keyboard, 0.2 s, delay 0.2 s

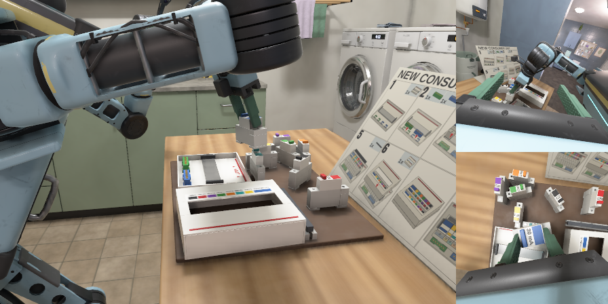R 47 190 761, 33 94 12, 50 -6 -87, 44. L -118 2 906, 58 7 -81, -81 -7 -59, 110. Base. Camera 344, 0 33 94, 100 1 0

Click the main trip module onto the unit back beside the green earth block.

R> a27 f2 w20 q18 x9
